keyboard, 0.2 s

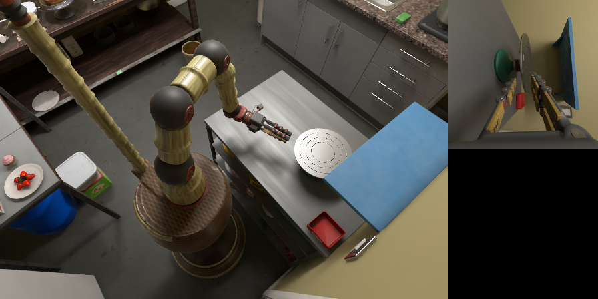R 222 1010 600, 87 21 -45, 16 -98 -15, 36. Base. Camera 1146, -5 88 47, 100 6 0

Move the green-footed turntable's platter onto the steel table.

> d1 f18 w24 k5 l6
